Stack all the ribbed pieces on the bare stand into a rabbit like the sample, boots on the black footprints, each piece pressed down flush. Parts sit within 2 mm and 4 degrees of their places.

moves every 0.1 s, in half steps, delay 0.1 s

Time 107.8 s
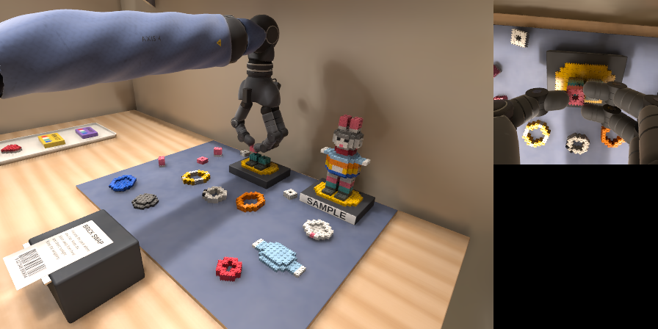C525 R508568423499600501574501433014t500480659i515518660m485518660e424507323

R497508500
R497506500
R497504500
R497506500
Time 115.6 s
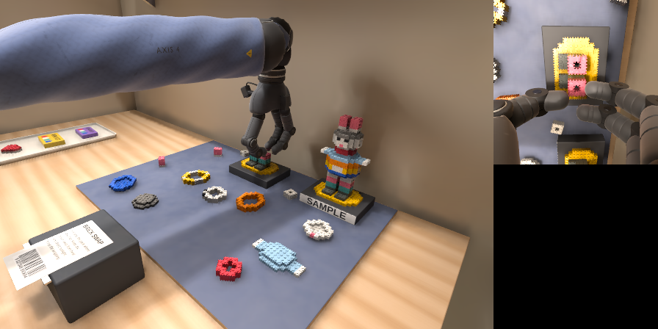C525 R515567415501600505569495573015t500479658i515521660m485513657e426508318

R530496439496464498500m500507502
R533514434494458499500m500505502
R532532432494456499500
R530540436496458501500
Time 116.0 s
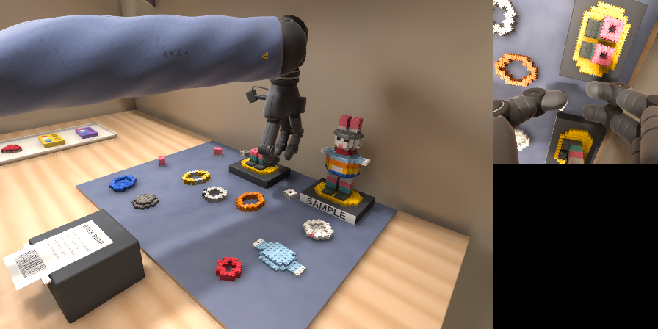C525 R523570401501600503545497589020t500477658i515521660m485520659e430509313

R522540445496462501500
R517530458496468501500
R507516476497480500500
R502504490
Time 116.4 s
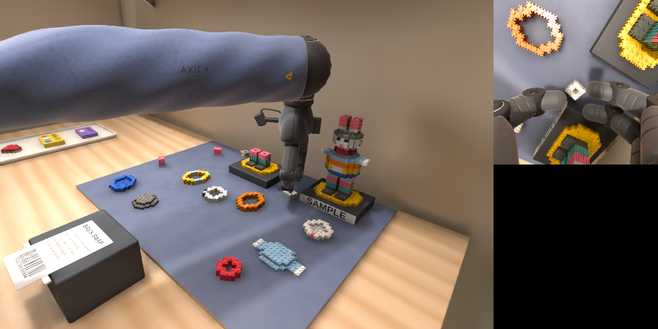C525 R527577392500600500523500597020t500477659i515521660m485520660e434509308

hold
hold
R496508501
R497522500
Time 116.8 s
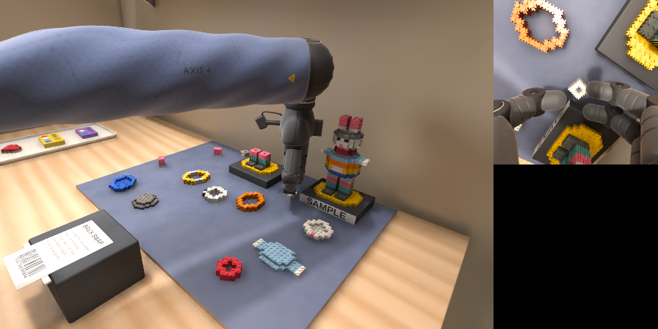C525 R527578392500600500523500597020t500477659i515521660m485520660e435509307

R497524500
R499518498
R497508500
hold
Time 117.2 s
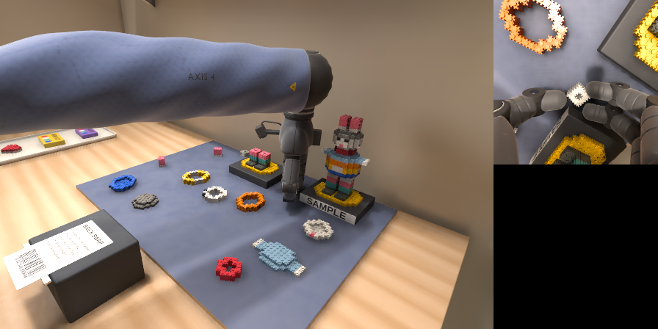C525 R527583392500600500523500597020t500477659i515521660m485520660e437508306

hold
hold
Rt500506500i500495500m500496501
hold
Rt500505500i500495500m500495500
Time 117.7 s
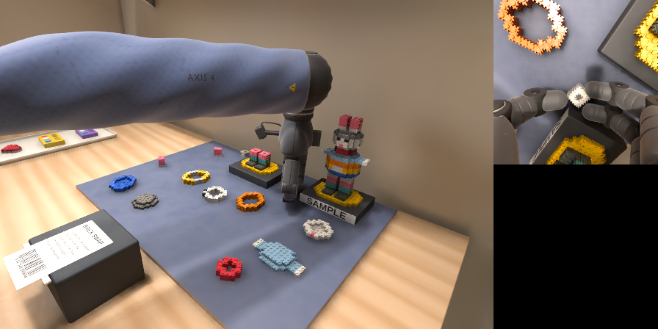C525 R527583392500600500523500597016t500480659i515519660m485519660e436509306

Rt500500499i500499499m500499499
Rt500503497i500496497m500497497
Rt500506496i500494497m500495497
R497492500t500507496i500494497m500494497
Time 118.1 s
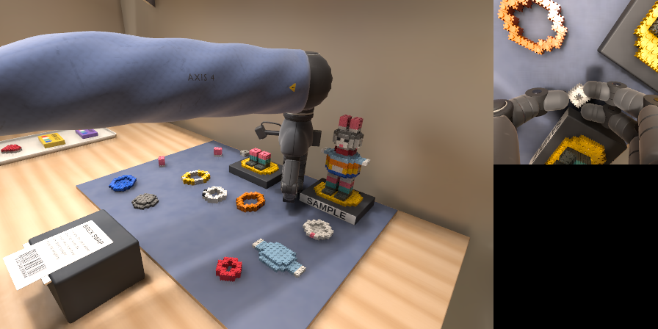C525 R527583392500600500523500597015t500480659i515518660m485518660e436509306

R497484500t500508496
R494470508500496500500
R488454520500490500500
R478440539500484500500
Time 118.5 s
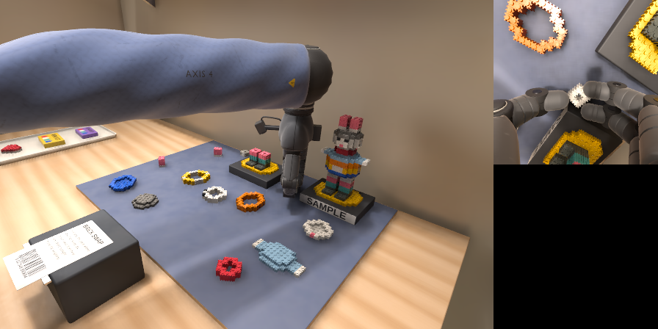C525 R527577394500600500520500598015t500480659i515518660m485518660e435508308

R466428559500482500500
R457428574499480498500
R452436584499478498500
R455464574500478500500
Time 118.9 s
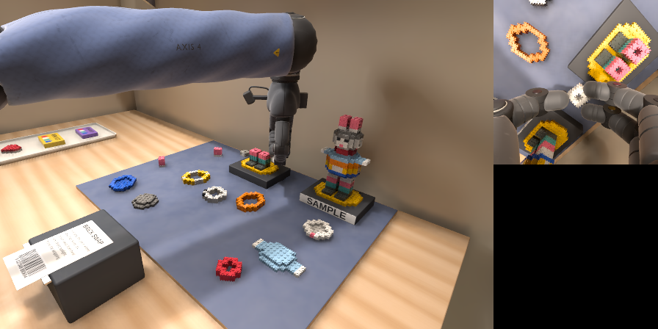C525 R518564409501600500505500600015t500480659i515518660m485518660e430505320

R463494559500480500500e517472530
R475512536500486500500
hold
R496498501
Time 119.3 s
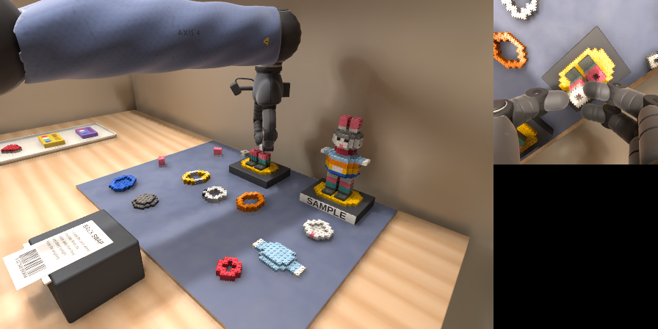C525 R513564417501600500495500600015t500480659i515518660m485518660e432502324

hold
hold
hold
R498502501495498504500
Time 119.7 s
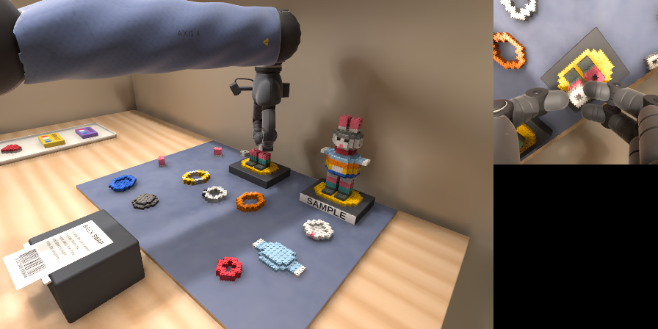C525 R513564417501600500495500600015t500480659i515518660m485518660e431502324

R500506503492494506500
R498508501
R497508500
R496504498500500500500
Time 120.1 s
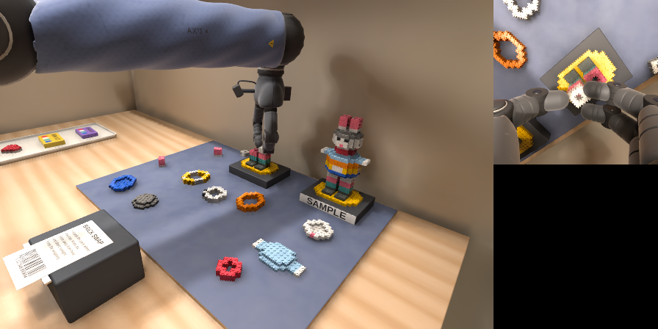C525 R513566417498600496492503600015t500480659i515518660m485518660e434499326

R496502501
R496506501
R494510499
hold
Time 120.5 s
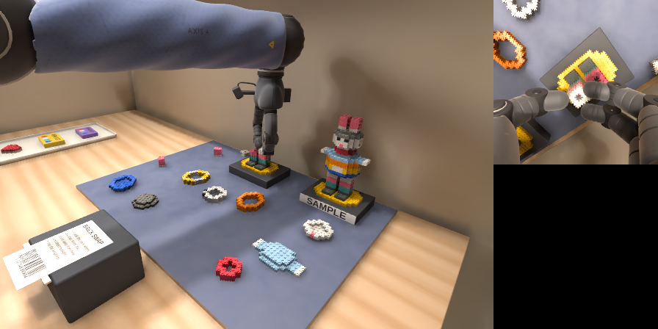C525 R513567417498600497492503600015t500480659i515518660m485518660e435499325

hold
R497504500t500504498i500497499m500497499
R497498500t500501500i500500501m500500501
R497490500t500499500i500502500m500502500
R497484500t500498500i500503500m500503500
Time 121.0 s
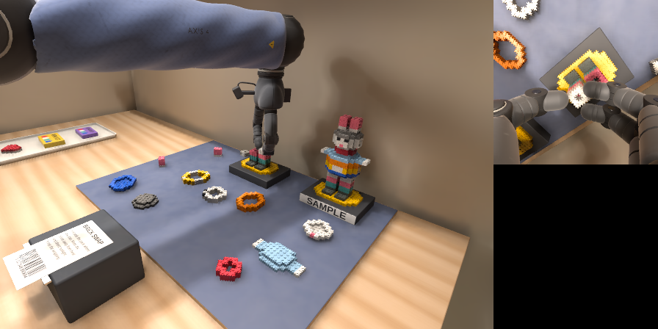C525 R513567417498600497492503600015t500480659i515518660m485518660e434499326

R497476500
R494472499
R494480499
hold
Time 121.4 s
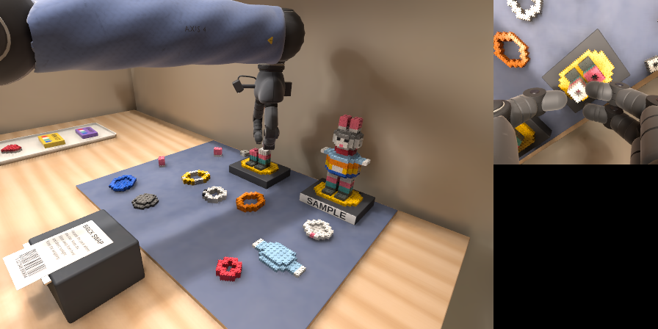C525 R513563417498600497492503600020t500478659i515521660m485520660e432499327

hold
hold
R486496524500486500500t500502500i500499500m500499500
R472498551502472499500t500505498i500497498m500498499
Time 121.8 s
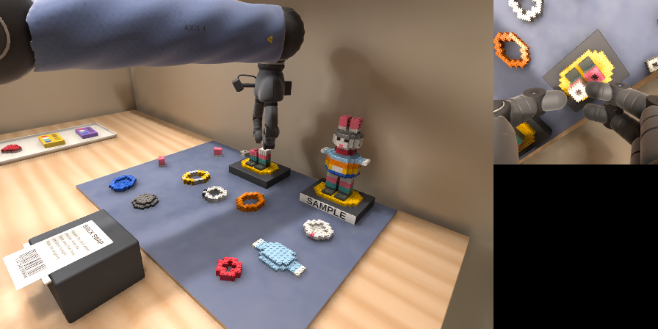C525 R513563419498600497488503599019t500478659i515521660m485520660e433498328

R464502569503462500500t500502500i500499500m500499500
R460510574503456500500t500503499i500497499m500498499
R461518579503452500500t500505498i500496499m500496499
R461528579504450502500t500499501i500500501m500500501
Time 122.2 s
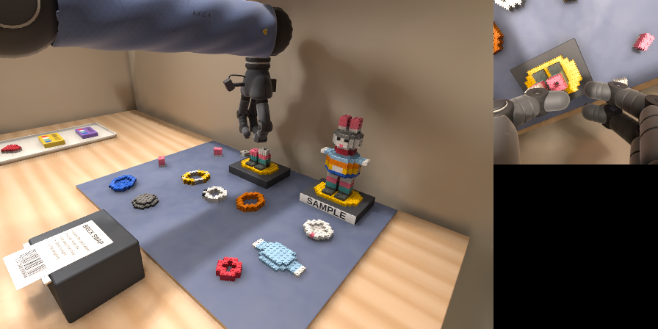C525 R505566435499600497458502591012t500483657i515517659m485518659e439489334

R463536572504452502500i500501501
R467538566506454501500
R471536555504458499500
R478528542504466499500
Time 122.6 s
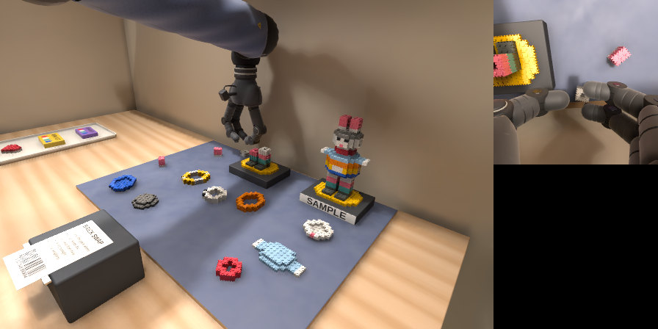C525 R498574450500600498430501572015t500480659i515518660m485519660e444476344

R485514523504480499500
R494502505
hold
hold
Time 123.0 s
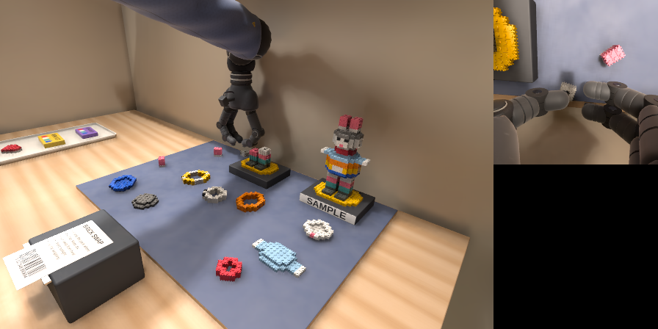C525 R497577453500600500424500565015t500480659i515518660m485519660e444473346

hold
hold
R494496499
R493496498
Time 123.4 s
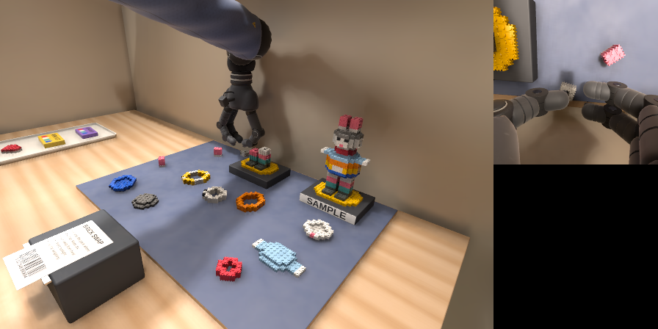C525 R497577453500600500424500566015t500480659i515518660m485519660e444473346

hold
hold
hold
R494508499
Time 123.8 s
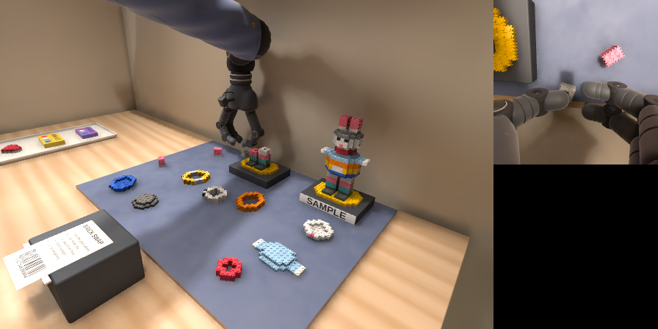C525 R497577453500600500424500566015t500480659i515518660m485519660e444474346

R494520499
R496520498
R497512497
R496506498
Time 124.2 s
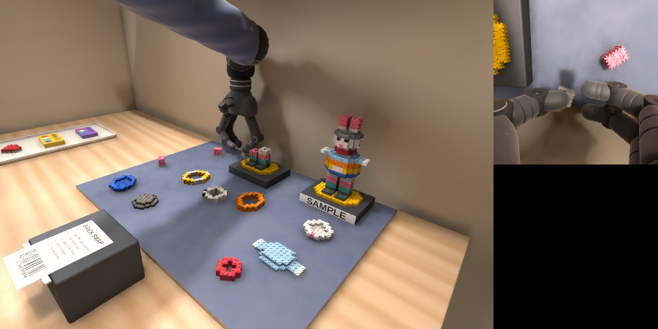C525 R497581453500600500424500566015t500480659i515518660m485519660e443472347

R494500499
R484498503
R473498504
R467498507t500499500
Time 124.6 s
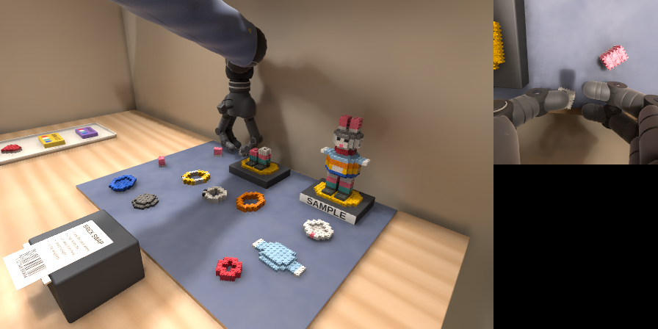C525 R494582454500600500424500566015t500481658i515518660m485519660e442473347

R468498508
R478498505
R487496500
R493488498
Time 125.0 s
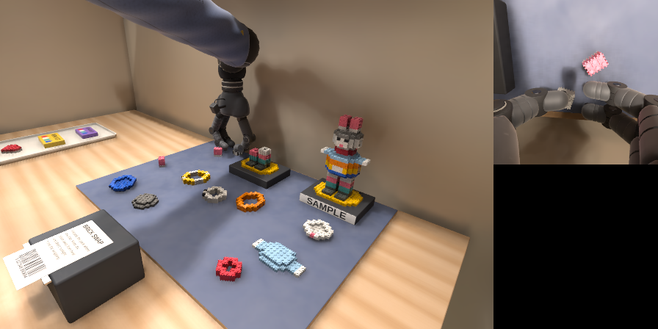C525 R491582455501600500424500566016t500480658i515518660m485519660e440475347

R496478498t500500501
R499470498
R496468498
R496478498
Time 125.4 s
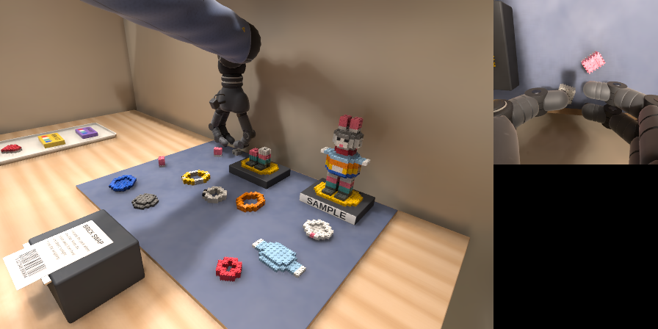C525 R491577455500600500425500566016t500480659i515518660m485519660e441476346

hold
hold
hold
hold
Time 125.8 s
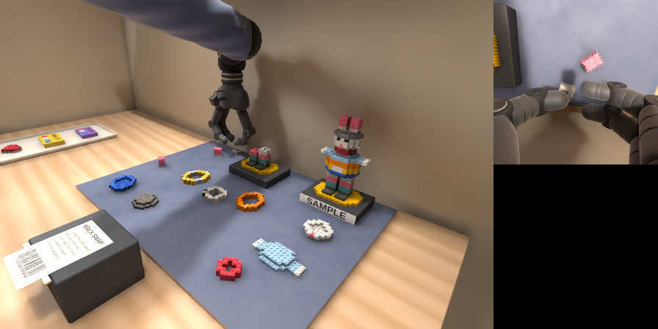C525 R491577455500600500424500566016t500480659i515518660m485519660e441476346

R496494498500498500500
R497494497500504500500t500498500i500502500m500502500
R499494496500514500500
R502496493500520500500i500502500
R504496492500524500500
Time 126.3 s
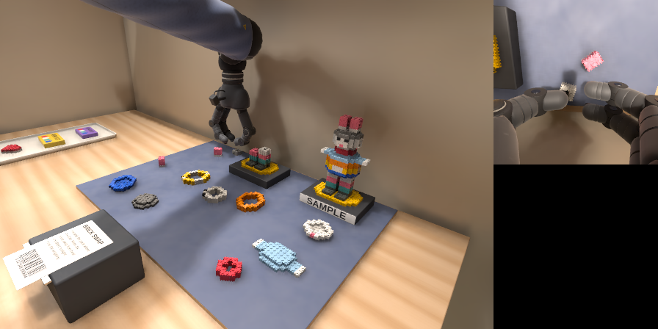C525 R491576455500600500429500570019t500478659i515520660m485520660e440477345

R502498490500526500500
R501500492500524500500
R499500493499516498500
R499498496499508498500
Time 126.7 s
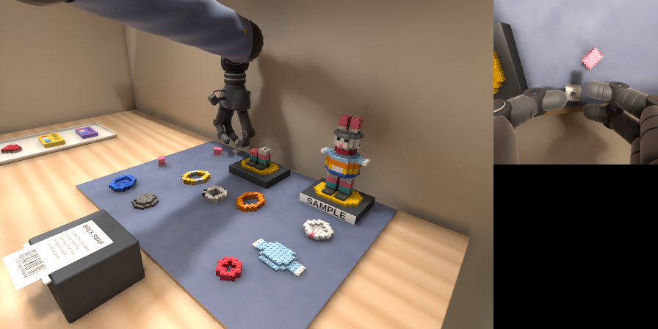C525 R493577453500600500442500582020t500478659i515520660m485520660e439480344

hold
hold
hold
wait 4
R496508498
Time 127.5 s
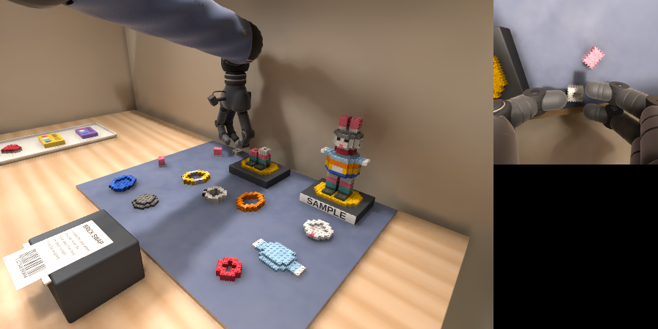C525 R493577453500600500444500583020t500478659i515520660m485520660e439480344

R496520498
R497522497
R497516497
hold
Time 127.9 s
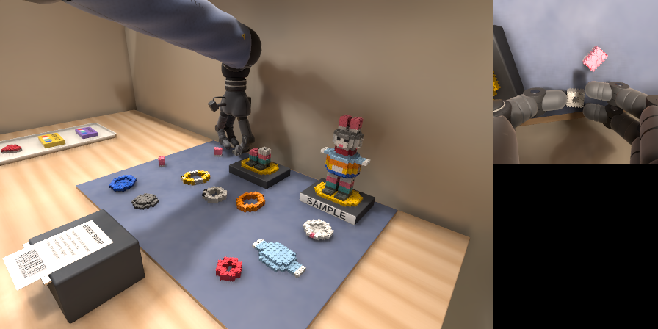C525 R493581453500600499444501583020t500478659i515520660m485520660e440478345

R496500498
hold
hold
Rt500505500i500496500m500495500
Rt500506500i500495500
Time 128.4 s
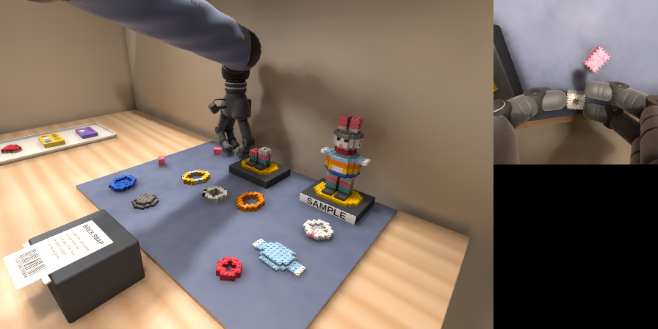C525 R493582453500600500444500583019t500478659i515520660m485520660e440478345

Ri500495500m500495500
Rt500500499i500500499m500498499
Rt500503497i500499499m500496498
Rt500506496i500497498m500494497
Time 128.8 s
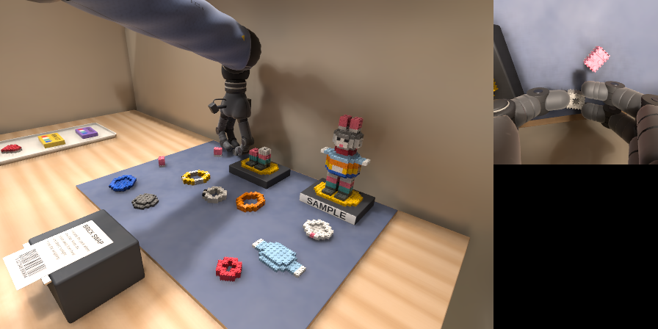C525 R493582453500600500444500583013t500481659i515516660m485518661e440478345

R496494498t500507496i500496498m500494497
R496488498t500508496i500496498m500492496
R495480497502504499500
R500468487502518499500m500490496
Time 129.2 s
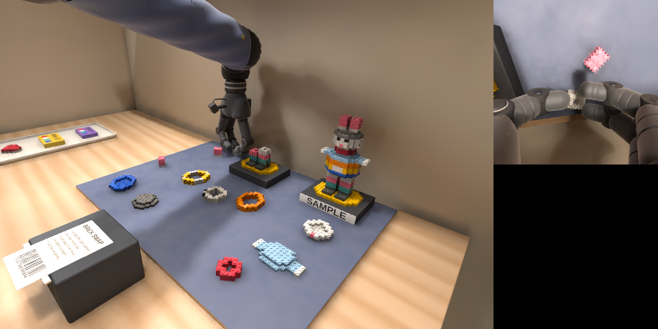C525 R493582453500600500444500583011t500482659i515513658m485519661e440479345

R505460472502534499500i500499500
R511454463502548499500
R514454457503558497500
R517454452502564496500
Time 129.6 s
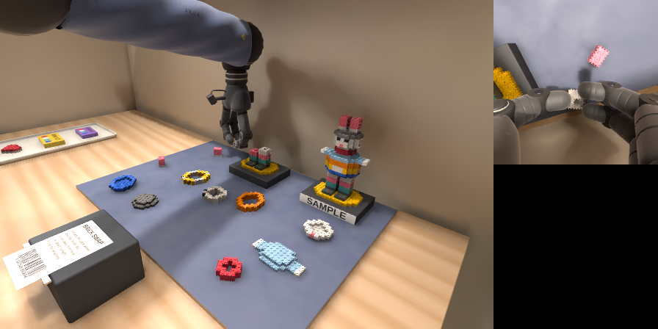C525 R495573447501600502469499595010t500483659i515511657m485519662e434492335

R518460449500566497500i500499500m500489494
R518464449502568499500
R519470451503568497500
R520476449503566497500
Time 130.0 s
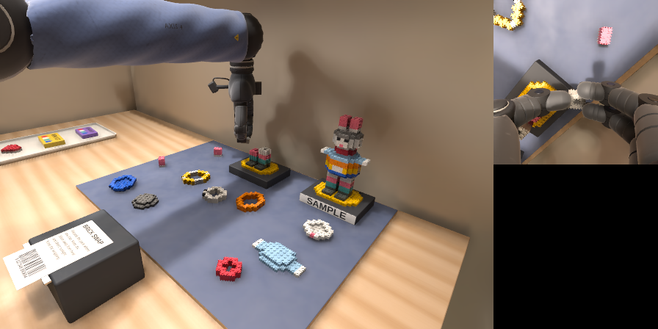C525 R500565436503600503517497598009t500483659i515510657m485519662e426502328

R519482451503562497500
R517490455503554497500
R515496464502542496500
R508498478500524497500
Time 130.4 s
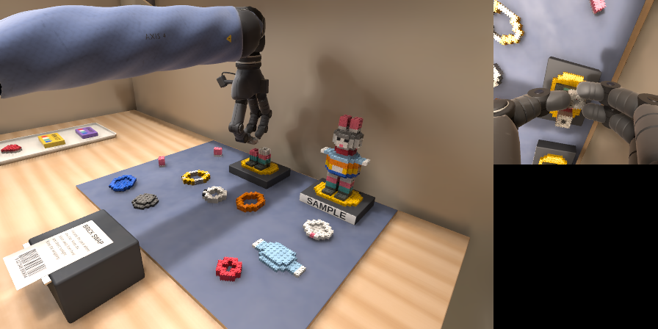C525 R504563427505600504553494584009t500483659i515510657m485519662e423507322

hold
hold
hold
hold
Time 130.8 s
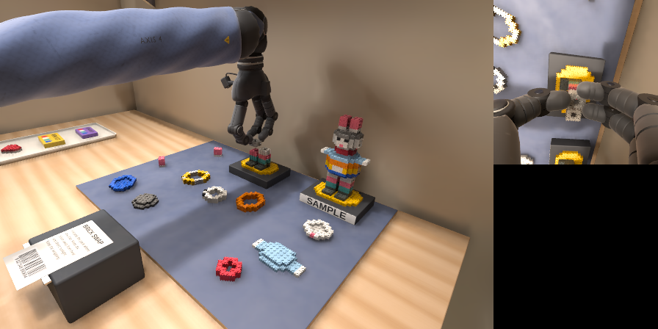C525 R506563424506600504562493578009t500483659i515510657m485519662e423509320

hold
R499506498500504497500
R499514496501508494500
R499514496499506496500t500506497m500488493
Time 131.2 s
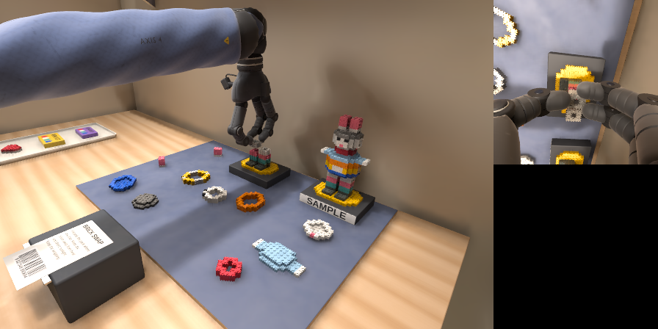C525 R506565424508600503564492576009t500483659i515510657m485519662e424510318

R497508500500502497500
R497504503
R496504501
R497504500
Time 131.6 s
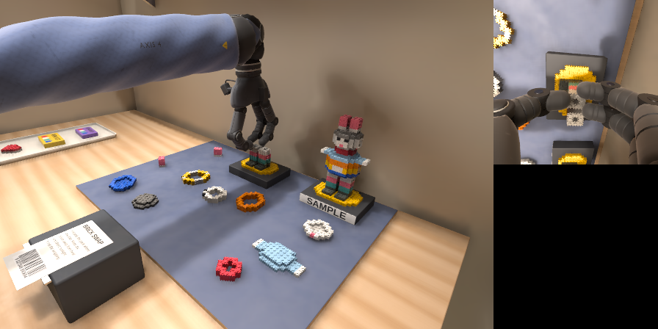C525 R506567424509600503565492576009t500482659i515510657m485519661e424510317

R496508498
R496508498
hold
hold
